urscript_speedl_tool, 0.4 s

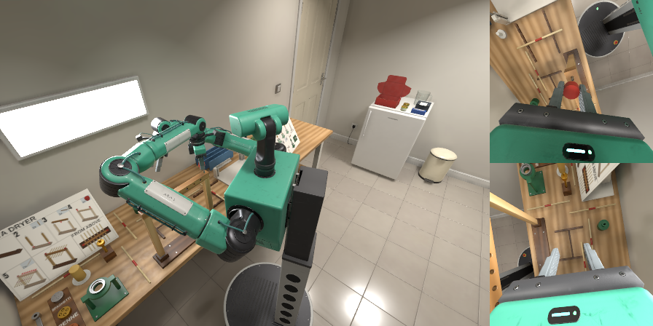R -460 660 885, -28 90 -33, -75 0 66, 50. L -216 623 846, 0 100 0, 32 0 -95, 29. Base. Camera 1865, -1 59 81, 100 2 0

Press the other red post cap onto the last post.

speedl(in_tool([0.000, 0.000, 0.000, 0.00, 0.00, 0.00]), a=5) # right
rq_move(139) # right
speedl(in_tool([-0.002, 0.004, 0.002, 0.00, 0.00, 0.00]), a=5) # left
rq_move(255) # left
set_base([0.000, 0.000, 0.000])
